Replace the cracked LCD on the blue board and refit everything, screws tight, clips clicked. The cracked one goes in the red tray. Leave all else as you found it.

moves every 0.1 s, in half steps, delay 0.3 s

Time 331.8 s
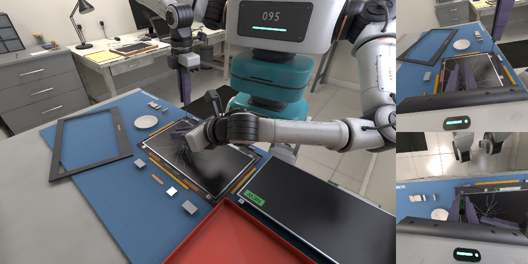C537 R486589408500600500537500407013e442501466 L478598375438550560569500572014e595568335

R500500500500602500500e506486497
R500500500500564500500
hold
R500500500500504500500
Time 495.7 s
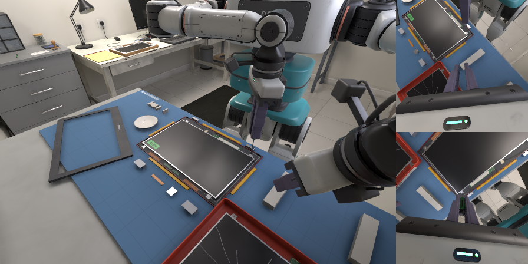C537 R536589360500600500481500598013e475522404 L539585315486587548596500527016e613534320

R502500500500388500500
R500500500500388500500
R500500500500390500500
R500500500500390500500
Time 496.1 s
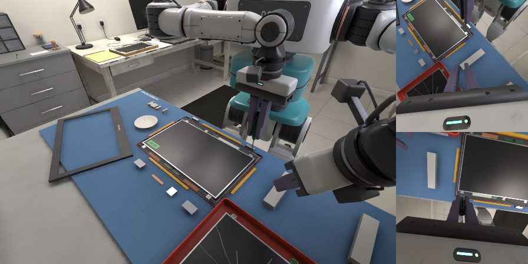C537 R536589359500600500415500552013e475523404 L539585315486587548596500527016e613534320

R502500500500388500500
R502500500500388500500
R500500500500396500500
R500500502500436500500
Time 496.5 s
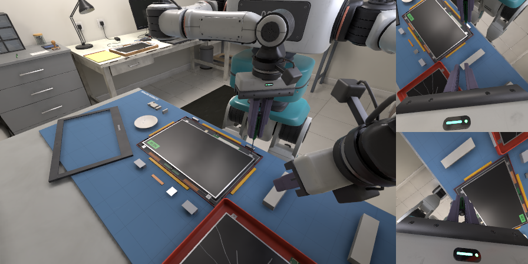C537 R536589359500600500404500471013e476524403 L539585315486587548596500527016e613534320

R500500502500478500500
R500500500
hold
R500500500500500500500
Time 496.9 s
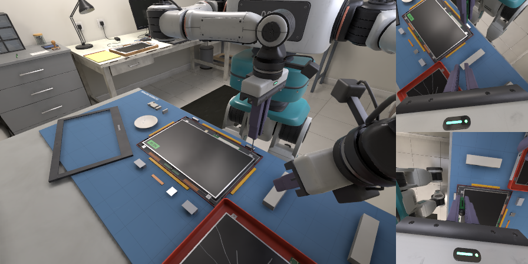C537 R536589359500600501430500429013e476524403 L539585315486587548596500527016e613534320

R500508500
R500514498500508500500
R500510498500546500500
R500506500498588500500
R500506500498608500500
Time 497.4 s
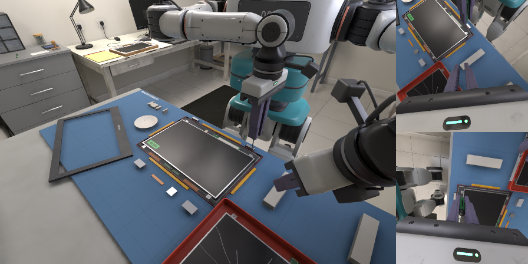C537 R536590359500600501429500429013e476525403 L539585315486587548596500527016e613534320

R498506498500612500500
R498506498500612500500
R498506500500612500500
R498506500498612500500
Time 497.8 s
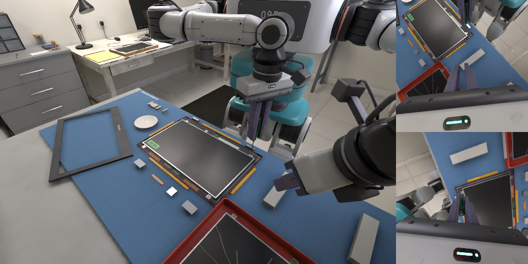C537 R536591359500600500401500486013e476525403 L539585315486587548596500527016e613534320

R498506500500612500500
R498506500500612500500
R498506500500612500500
R500506500500612500500
